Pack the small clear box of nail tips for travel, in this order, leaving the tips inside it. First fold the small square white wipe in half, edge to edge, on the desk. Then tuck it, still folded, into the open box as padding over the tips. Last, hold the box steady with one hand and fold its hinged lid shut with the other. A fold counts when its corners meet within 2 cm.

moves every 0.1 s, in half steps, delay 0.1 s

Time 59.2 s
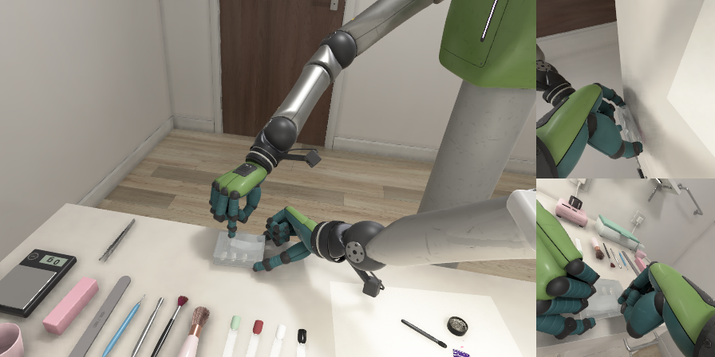C533 R488617383482591462439459432000t521544580i517548625m506543574r490540566l478539560e548556489 L503622375414552503493493401043t516493625i515414625m506455563r490457556l478458551e590537312

hold
Ri500498500
hold
hold
R500490500i500498499
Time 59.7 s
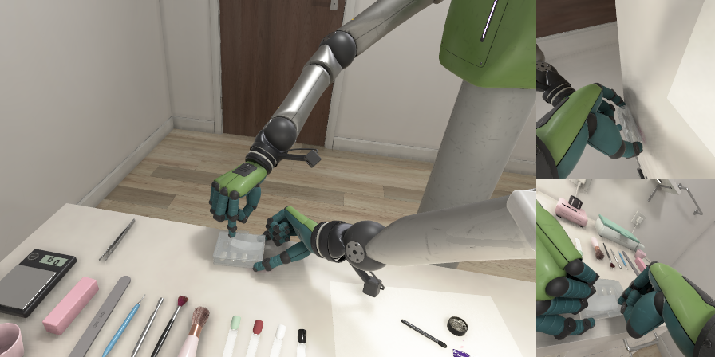C533 R487617383482591462439459432000t521544580i517547624m506543574r490540566l478539560e547556489 L503622375414552503493493401043t516493625i515414625m506455563r490457556l478458551e591537312

R500474500i500499500
R504454506i500499500
R509440515i500501500
R523438533i500501500
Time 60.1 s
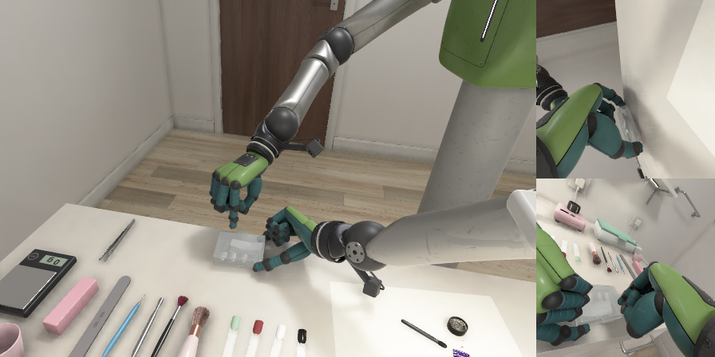C533 R488610384482591462439459432000t521544580i517546624m506543574r490540566l478539560e546554491 L503622375414552503493493401043t516493625i515414625m506455563r490457556l478458551e591537311

R540448555
R549454572 L496500498
R553458577e511496600 L490500494
R553460577e516490595 L481500488500498500500
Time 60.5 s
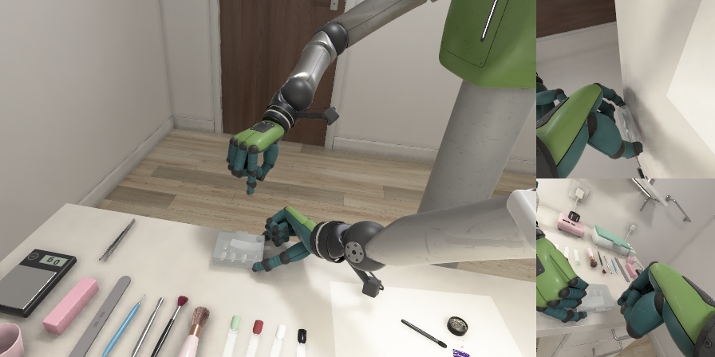C533 R495600394481591462439459433000t521544580i518545624m506543574r490540566l478539560e546554508 L502622375414552503493493401043t516493625i515414625m506455563r490457556l478458551e590537312

R555458578e520488594 L476500484
R552460575e522486584 L475500481500498500500
R549464570e522482578 L471500480
R542470560e520482567 L473500481500498500500
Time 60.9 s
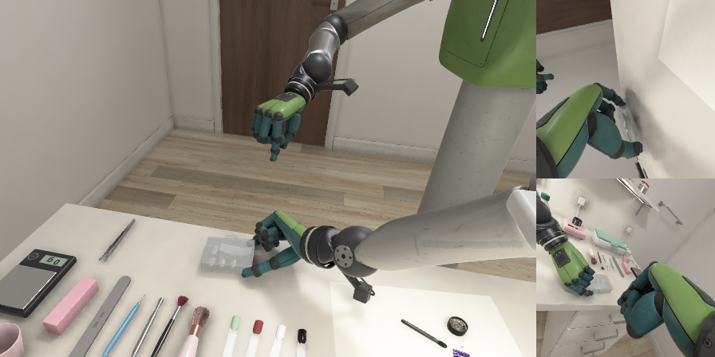C533 R508589412481590462439459433000t521544580i518545624m506543574r490540566l478539560e550552528 L497622371414552501494493400043t516493625i515414625m506455563r490457556l478458551e587535312

R532476548e518484551 L473500482
R521486528e511490531 L478500485500498500500
Re504494512 L482500486
R502500501 L489502491500498500500
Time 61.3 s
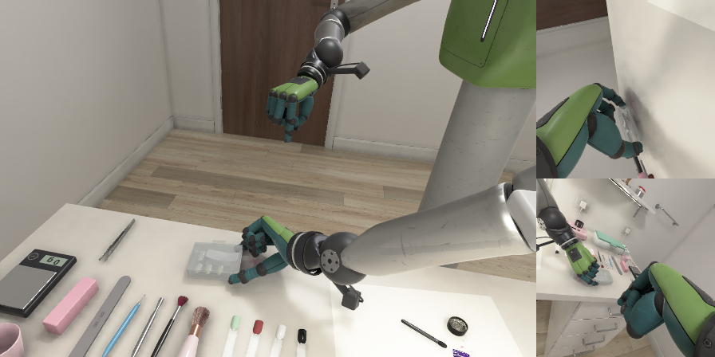C533 R514585421481591462439459433000t521544580i518545624m506543574r490540566l478539560e554549540 L492622367414552501495493400043t516493625i515414625m506455563r490457556l478458551e583534314

hold
hold
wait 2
Lt500477498i502524498
Lt499483499i501518499
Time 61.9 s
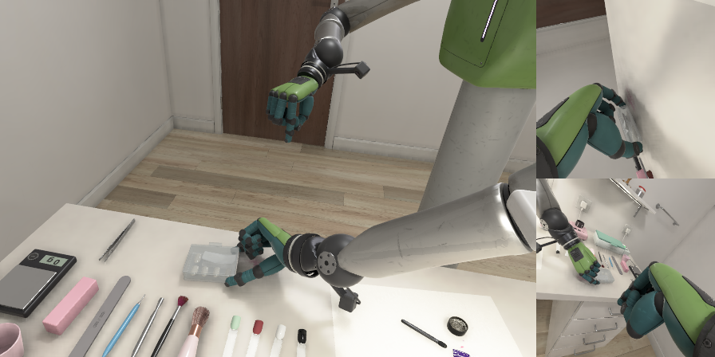C533 R514585421482591462439459432000t521544580i518545624m506543574r490540566l478539560e554549540 L491622367414551500496493400043t516493625i515414625m506455563r490457556l478458551e582534314

Lt499489500i501512500
Lt500496500i500504500
Lt501500500i501500500
Lt501501500i500499500
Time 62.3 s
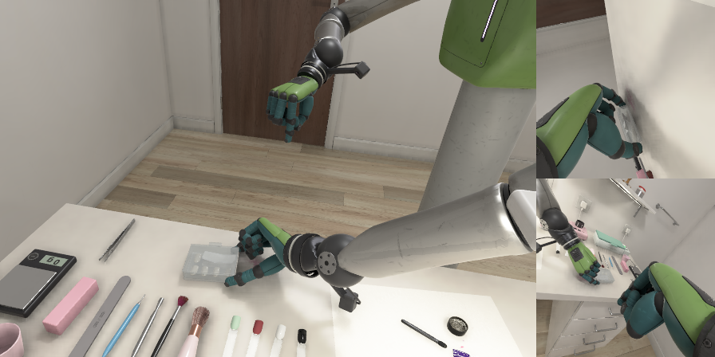C533 R514585421482591462439459432000t521544580i518545624m506543574r490540566l478539560e554549540 L491622367414551500496493400044t515494625i515414626m506455563r490457556l478458551e582534314

Lt500501500i500499500
Lt500502500i500498500
Lt500502500i500498500
Lt500502500
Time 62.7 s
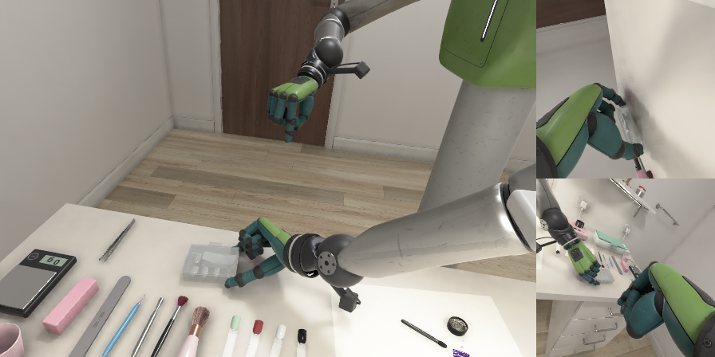C533 R514585421482591462439459432000t521544580i518545624m506543574r490540566l478539560e554549540 L491622366414552500496493400048t516496625i515411625m506455563r490457556l478458551e582534314

Lt500503500i500497500m500500501r500500501l500500501
L502498501t500503500i500495500m500501505r500502504l500501503
L504498502i500496500m500502507r500501503
L509496499t499504500i500495500m500501507r500502506l501502506
L513492499m500500506r500500504l500501503
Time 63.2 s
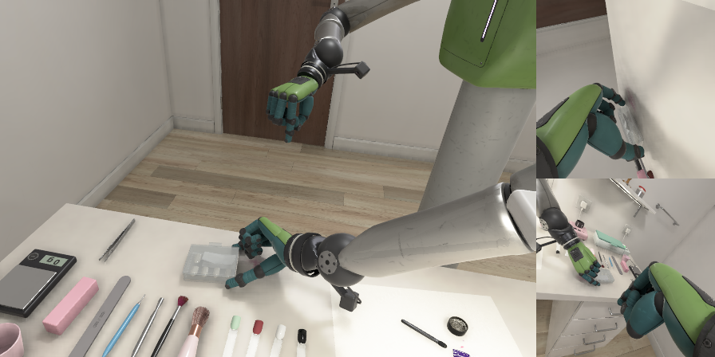C533 R514585421482591462439459432000t521544580i518545624m506543574r490540566l478539560e554549540 L491622367414551500496493400053t516499625i515407626m506456566r490458558l478459553e582534314

L524484499t500505500i500495500r500500504l500500503
L535476499i500497500r500500502l500500502
L539458501t500504500i500497500m500500501r500500502l501501503
L534440501r500500502
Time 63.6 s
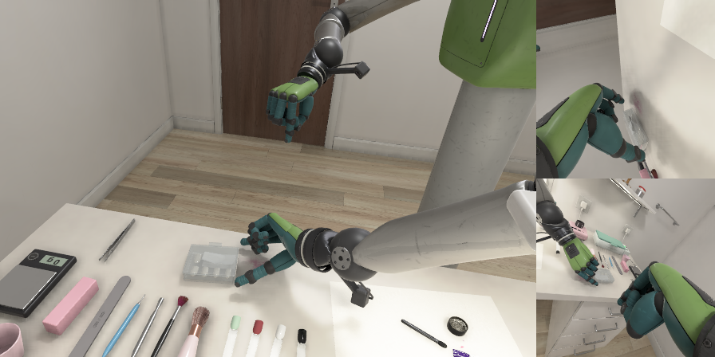C533 R514585421482591462439459432000t521544580i518545624m506543574r490540566l478539560e554549540 L495619367414552500496493400061t515504625i515401626m506457573r490459563l478460557e587532311

L528424500m500500501r500500502
L522414500r500501501
L519414501
L519422501
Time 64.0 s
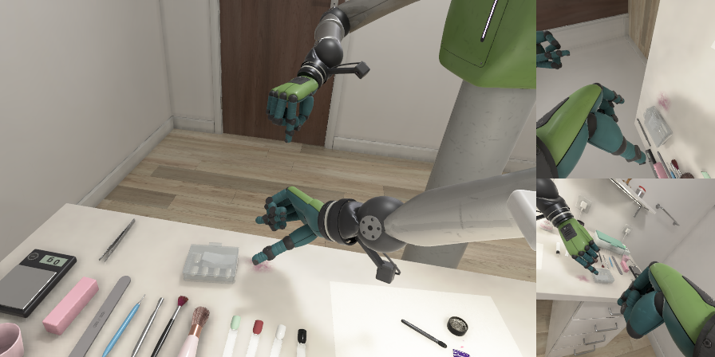C533 R514585421482591462439459432000t521544580i518545624m506543574r490540566l478539560e554549540 L502603367414551500496493400064t515507624i515401626m506457574r490459566l479461560e596522305

L514440502
L509456499
L504476500
L502492501
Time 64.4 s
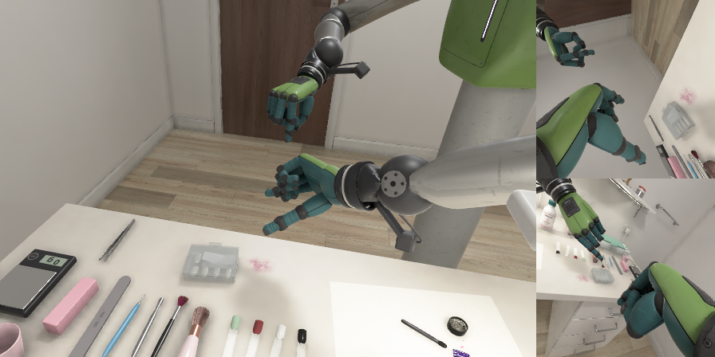C533 R514585421482591462439459432000t521544580i518545624m506543574r490540566l478539560e554549540 L506589367414551500496493400064t515507624i515401626m506457574r490460566l479461560e601513302

hold
hold
hold
hold
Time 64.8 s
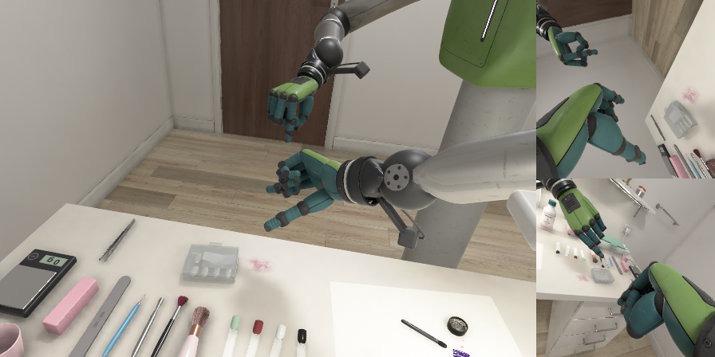C533 R514585421482591462439459432000t521544580i518545624m506543574r490540566l478539560e554549540 L506588367414551500496493400064t515507624i515401626m506457574r490460566l479461560e601512302

hold
hold
hold
hold
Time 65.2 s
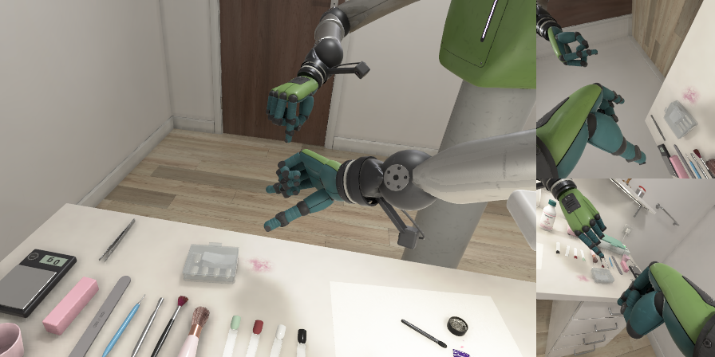C533 R514585421482591462439459432000t521544580i518545624m506543574r490540566l478539560e554549540 L506588367414551500496493400064t515507624i515401626m506457574r490460566l479461560e601512302

done
